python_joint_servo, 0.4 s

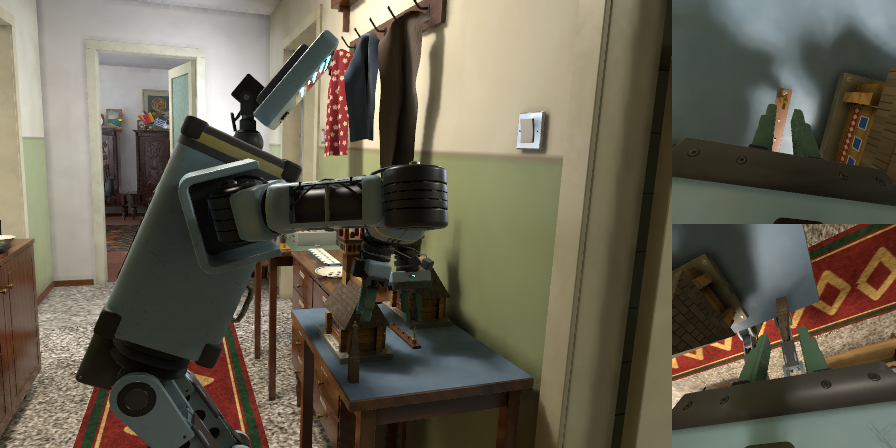R joints 128 49 -111 132 -79 76 87, 327 -188 160, -17 2 -98, -14 -99 1, 36. L joints 104 16 -98 81 -88 60 -27, 528 -16 73, 0 -34 -94, -100 0 0, 20. Torso joints 435. Base. Camera -41 -1168 517, 29 94 -16, 96 -29 3
right.servo_j([2.236, 0.848, -1.946, 2.308, -1.385, 1.333, 1.527])
right.gripper.move(0.036)
left.servo_j([1.822, 0.284, -1.707, 1.412, -1.538, 1.055, -0.476])
left.gripper.move(0.020)
torso.move(0.435)
base.move(0.000, 0.000, 0.000)

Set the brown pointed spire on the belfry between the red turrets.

right.servo_j([2.169, 0.838, -1.980, 2.317, -1.483, 1.287, 1.549])
left.servo_j([1.822, 0.284, -1.707, 1.411, -1.538, 1.056, -0.477])
